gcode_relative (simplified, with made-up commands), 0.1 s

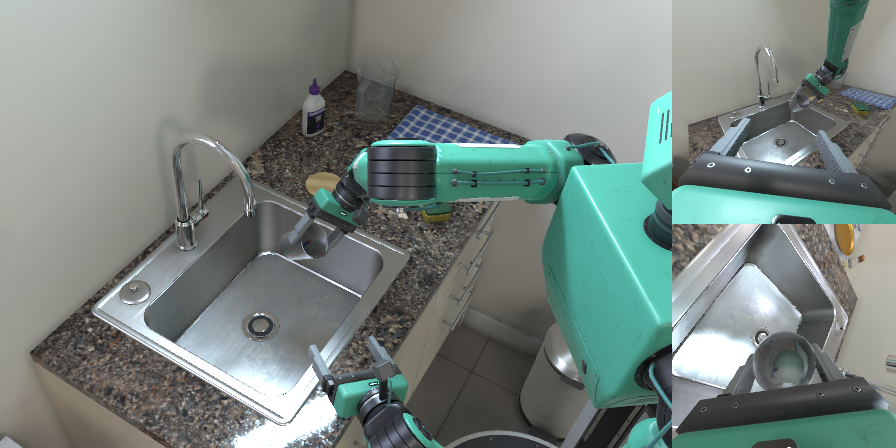R 542 -368 124, 60 22 -77, 77 10 63, 75. L 524 -7 254, 25 -95 -20, -96 -21 -20, 96. Camera 672 631 1207, -13 -69 -71, -99 13 5

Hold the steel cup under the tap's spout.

T1 G91 G1 X-1.6 Y3.8 Z3.1 A2.5 B3.2 C-1.1 S65.6
T2 G91 G1 X1.3 Y-21.2 Z-7.8 A2.0 B0.6 C-3.2 S96.0
